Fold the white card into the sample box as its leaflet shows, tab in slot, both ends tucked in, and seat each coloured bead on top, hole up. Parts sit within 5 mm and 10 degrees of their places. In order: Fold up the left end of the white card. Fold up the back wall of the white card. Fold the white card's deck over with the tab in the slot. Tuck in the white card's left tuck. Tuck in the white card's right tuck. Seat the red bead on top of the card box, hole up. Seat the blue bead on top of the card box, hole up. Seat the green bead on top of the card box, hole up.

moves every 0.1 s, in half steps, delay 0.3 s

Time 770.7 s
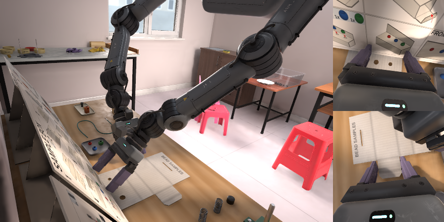C524 R484617405537579451421500439064e459510494 L464614369440565454439500579090e566518391

R505500504
R508500507
R509500509
R510502510
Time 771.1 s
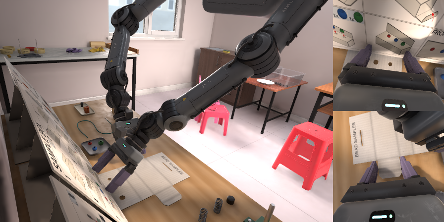C524 R484617405537579451421499439064e459510494 L464614370440565454439500580090e565518393

R512504509
hold
hold
R513502511
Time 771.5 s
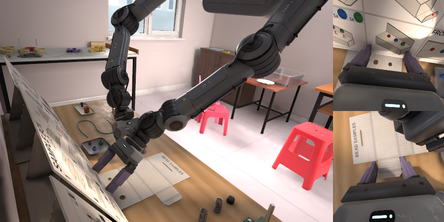C524 R484617405536579450420498440064e459510495 L464614370440565454439500580090e565518393

R514502513 L497504495
R515504515
R518506515 L496506493
R519506519
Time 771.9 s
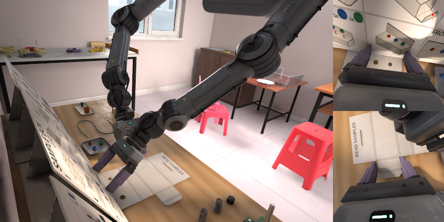C524 R485617405536579450420498440064e459510495 L464614370440565454440500580090e565518392

R522506520
L496508493
hold
hold
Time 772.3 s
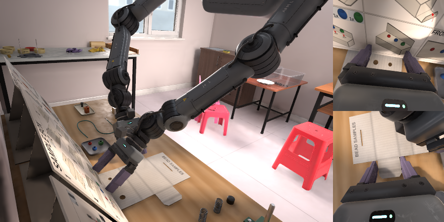C524 R485617405535579449420497440064e459510496 L464614370439565454440500580090e565518393

hold
hold
hold
hold
hold
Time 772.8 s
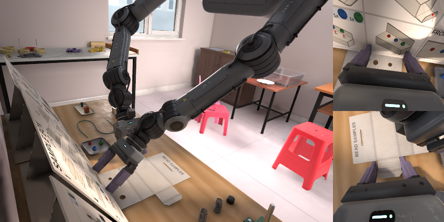C524 R485617405535579449420497440064e459511496 L464614370439564454440500580090e565519393

hold
hold
hold
hold
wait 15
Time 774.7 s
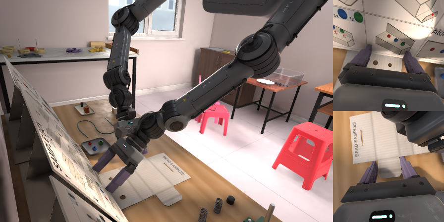C524 R485617405535579449420497440064e459511497 L464614370439564454440500580090e565519393

hold
R518506520 L496508493506498494500
L496506493509498488500
R519506519504498495500 L496506493510500485500
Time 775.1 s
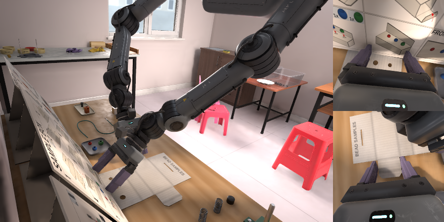C524 R485617405535579449420497440064e459511497 L464614370439564454440500580090e565519393

R520508521 L496506493512500484500
L496506493512500484500
R523508522 L496506493512500484500
L496506493514500483500
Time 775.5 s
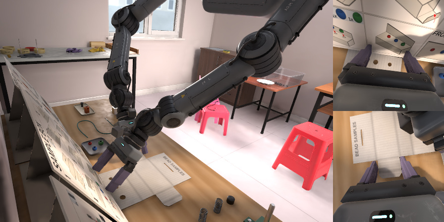C524 R486617405535578449420497441064e459511497 L464614370444571458439500580090e565517391

R525508521506500494500 L496506493512500484500
L496506493510500485500
R526508522 L496508493508498489500
L496508493
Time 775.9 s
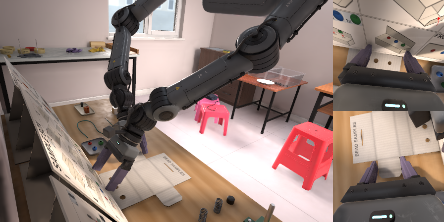C524 R486617405534578448419496441064e459511497 L465614370454581465440500580090e562514389

R528508521506498494500
hold
R528508521
R529508523505498493500
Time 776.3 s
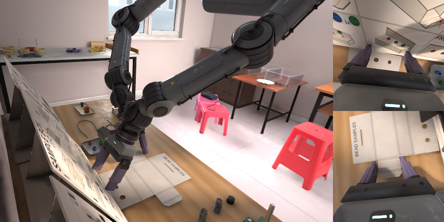C524 R486617405534579448419496442064e459511497 L465613370459586469440500580090e559512390

R530508522505500493500
hold
R530508522
R530508522
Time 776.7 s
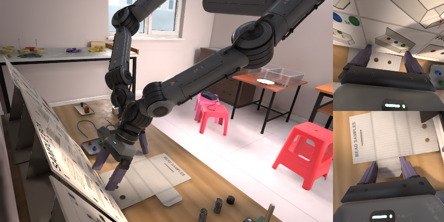C524 R486617405533579448418496442064e459511498 L465613370458585469440500580090e559512390

R532508521
R533508523505498493500
hold
R533508523
R533508523507498492500
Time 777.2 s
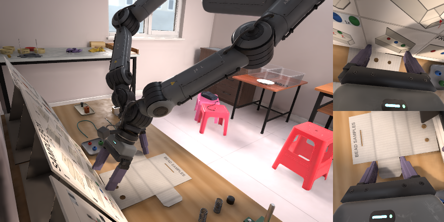C524 R486616405532579447418496443064e459511498 L465613370458585469440500580090e559512390

R535508522
R535510522505498493500
hold
R535508522
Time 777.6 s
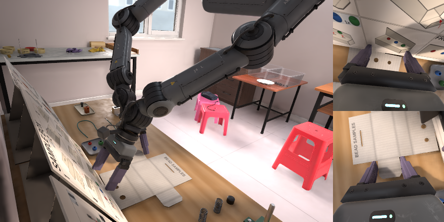C524 R487616405532579447417496444064e459511498 L465613370458585469440500580090e559512390

R536508524507498492500
hold
R536510524
hold
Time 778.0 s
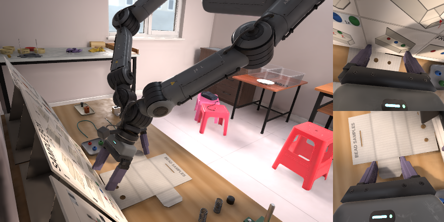C524 R487616404531579446417495445064e459512499 L465613370458585469440500580090e559512390

hold
hold
R536510524
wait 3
R535510522
hold
R535510522505496493500
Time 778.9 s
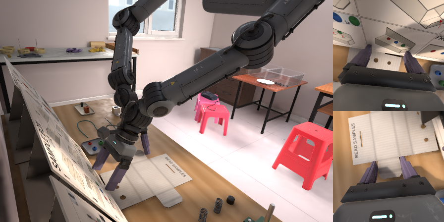C524 R487616404531578446416496446064e459512499 L465613370458585469440500580090e559512390

hold
R535510522
hold
R535510522
R535510522507496492500
hold
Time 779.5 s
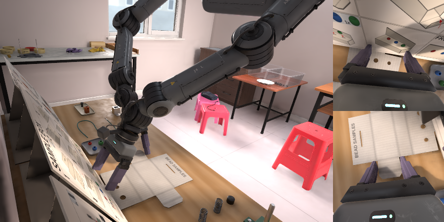C524 R488616404530578446416495446064e460512499 L465613370458585469440500580090e559512390

R535510522
hold
R535510522
hold
R535510522505496493500
hold
R535510522
hold
R535510522
